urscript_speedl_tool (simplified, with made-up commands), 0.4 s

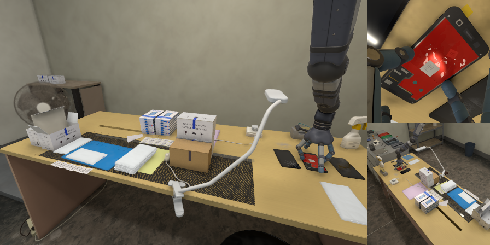R 577 430 673, 0 100 0, 94 0 -34, 59, tips 0 -36 146, 104 0 138, 0 39 147, -105 0 137. Base. Camera 445, 0 36 93, 100 0 0

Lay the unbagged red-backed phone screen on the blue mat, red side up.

speedl(in_tool([0.000, 0.003, -0.012, 0.00, 0.00, -0.02]), a=5)
rq_move(180)
set_thumb([0.000, 0.008, -0.005])
set_index([-0.020, 0.000, 0.013])
set_middle([0.000, -0.008, -0.005])
set_ring([0.011, 0.000, 0.006])
set_base([0.000, 0.000, 0.000])
